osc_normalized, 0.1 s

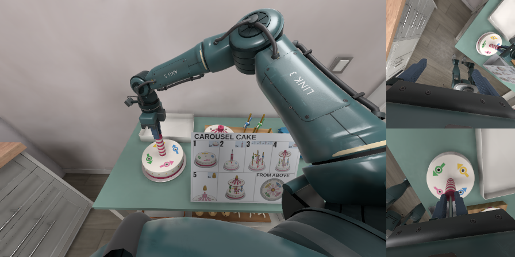R 514 -39 196, 0 -1 -100, 90 -44 0, 19. L 458 316 538, 0 0 -100, 0 -100 0, 110. Base. Head -22 41. Camera 108 -31 556, 70 -28 -66, -37 -93 0

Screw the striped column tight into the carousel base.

[0.001, 0.002, 0.012, 0.004, 0.011, 0.175, 0.65, 0.000, 0.000, 0.000, 0.000, 0.000, 0.000, -1.00, 0.000, 0.000, 0.000, 0.000, 0.000]
